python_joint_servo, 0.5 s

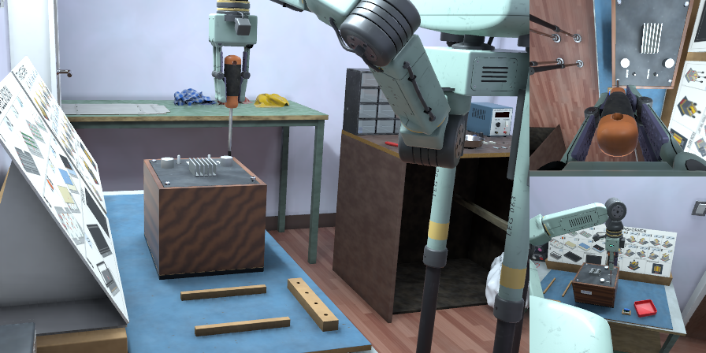R joints -48 124 65 101 51 104 -158, 611 -107 305, 0 0 -100, 100 5 0, 29. Torso joints 611. Base. Camera 868 1120 441, -25 -94 -24, -97 25 4
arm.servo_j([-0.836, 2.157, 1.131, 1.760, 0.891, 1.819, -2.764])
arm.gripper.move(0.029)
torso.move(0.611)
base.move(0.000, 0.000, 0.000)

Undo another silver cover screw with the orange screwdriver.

arm.servo_j([-0.784, 2.081, 1.076, 1.747, 0.946, 1.902, -2.448])
arm.gripper.move(0.000)
